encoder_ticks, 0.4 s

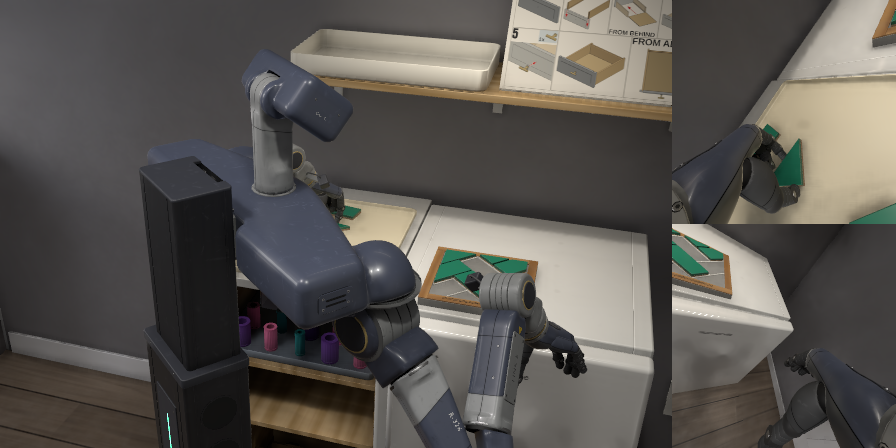R joints 78 54 -64 133 52 -101 30, 382 -270 947, 0 0 -100, 100 0 0, 96, tips 15 -12 123, 21 106 124, 4 106 125, -13 107 122, -28 104 102. L joints 94 76 -88 87 76 -54 1, 458 521 870, 1 0 -100, -99 -14 -1, 25, tips 15 -19 124, 15 -73 126, 7 -44 73, -10 -40 65, -21 -39 59. Torso joints 515. Base. Camera -509 -1020 1808, 48 75 -46, 84 -54 1
2931,2660,1323,3561,2636,899,2391,96,15,-12,123,21,106,124,4,106,125,-13,107,122,-28,104,102,3115,2918,1049,3036,2911,1434,2057,25,15,-19,124,15,-73,126,7,-44,73,-10,-40,65,-21,-39,59,515,0,0,2048

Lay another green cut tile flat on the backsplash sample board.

2932,2660,1323,3561,2637,900,2391,96,15,-12,123,21,106,124,4,106,125,-13,107,122,-28,104,102,3114,2923,1055,3038,2915,1428,2059,9,16,-32,122,16,-60,124,7,-44,68,-10,-40,61,-21,-40,55,515,0,0,2048
